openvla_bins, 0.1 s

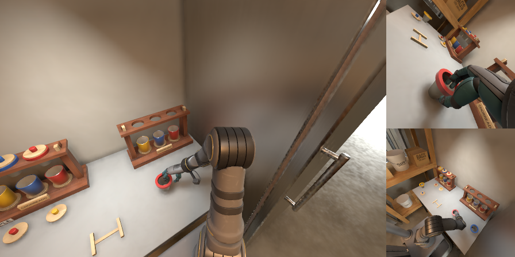R -106 247 714, -24 75 61, -97 -23 -10, 29, tips 13 19 104, 20 60 105, 5 60 105. Base. Camera 710, 0 -78 -62

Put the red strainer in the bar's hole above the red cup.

128 128 128 128 128 128 66 128 129 128 128 127 128 128 127 128 128 128 128
